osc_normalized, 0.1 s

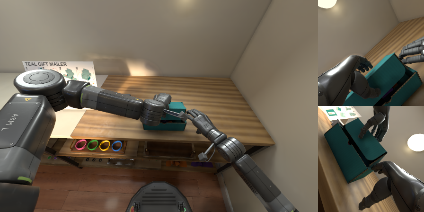R 435 -183 858, 62 10 -78, 64 52 57, 96, tips 15 -12 123, 21 104 124, 4 106 125, -13 107 122, -28 104 102. L 469 -38 940, 29 -9 -95, -91 27 -31, 64, tips 16 -6 124, 21 -85 126, 4 -85 125, -12 -86 122, -26 -84 111. Base. Head 0 45. Camera 95 -1 1371, 67 0 -74, 0 -100 0

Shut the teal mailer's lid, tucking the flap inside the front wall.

[0.000, 0.000, 0.000, 0.000, 0.000, 0.000, -0.83, 0.000, 0.000, 0.000, 0.000, 0.000, 0.000, 0.000, 0.000, 0.000, 0.000, 0.000, 0.000, 0.000, 0.000, 0.000, -0.023, 0.005, -0.058, -0.013, -0.054, 0.012, -0.28, -0.006, -0.004, -0.001, 0.000, 0.000, 0.000, 0.000, 0.000, 0.000, 0.000, 0.000, 0.000, 0.006, 0.011, 0.007, 0.000, 0.000, 0.000, 0.000, 0.000]
